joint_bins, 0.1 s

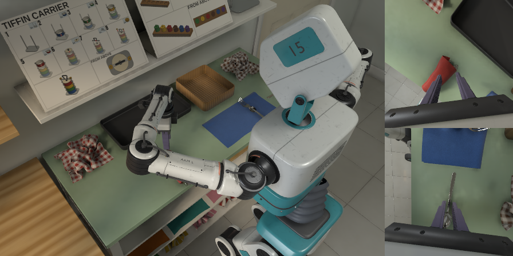R joints 94 77 -104 87 -88 80 -77, 432 -509 806, 0 0 -100, 100 -6 0, 20. L joints 107 43 -106 99 101 -84 -80, 475 212 893, 0 0 -100, 73 -69 0, 44. Torso joints 293. Base. Camera -249 724 1942, 50 -45 -74, -66 -75 0

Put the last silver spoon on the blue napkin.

127 128 128 127 128 127 128 33 128 128 128 128 128 128 128 89 128 128 128 128
